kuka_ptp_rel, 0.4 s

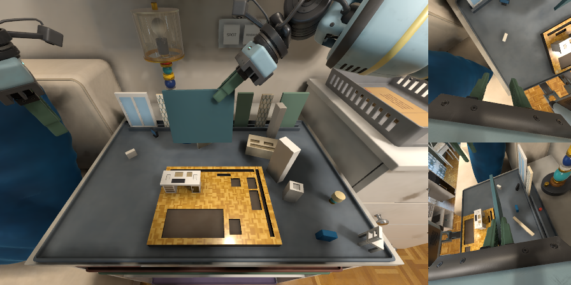R joints 138 29 -89 82 -46 67 -36, 555 -12 214, -9 70 -70, 99 0 -13, 7. L joints -28 121 85 105 -70 105 5, 473 323 196, 1 -1 -100, -68 -74 0, 45. Torso joints 317. Base. Head 0 45. Camera 223 0 390, 71 0 -71, 0 -100 0

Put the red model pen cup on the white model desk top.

R: PTP_REL {A1 -1.90, A2 4.94, A3 -1.09, A4 13.08, A5 -2.06, A6 -5.74, A7 6.63}
R: GRIP(4.7)
L: PTP_REL {A1 0.00, A2 -0.06, A3 0.00, A4 0.02, A5 -0.01, A6 0.00, A7 -0.03}
